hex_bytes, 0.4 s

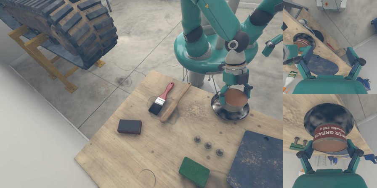R 290 542 313, 8 88 -46, 98 0 18, 89. L 445 412 426, 0 100 0, 99 0 13, 96. Camera 631, -15 80 58, 98 19 0

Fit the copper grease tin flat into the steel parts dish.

83E7F4883800800800356800800800800800800000
